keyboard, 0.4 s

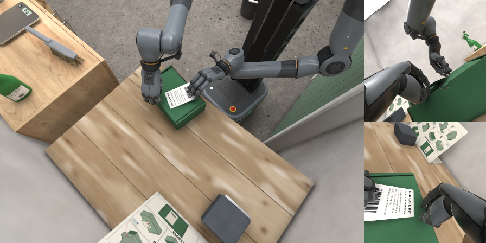R -107 658 348, 4 99 16, -22 17 -96, 11, tips 16 34 123, 25 62 125, 6 60 125, -14 61 121. L 30 663 367, -61 57 -55, 42 82 39, 4, tips 19 -41 121, 25 -62 124, 6 -62 124, -14 -62 121. Base. Camera 754, -2 94 34, 100 2 0

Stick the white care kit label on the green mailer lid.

R> f1 z3 index -1 -1 0 L> r9 thumb 2 -18 -1 index 0 3 0 middle 0 6 0 ring 0 5 0
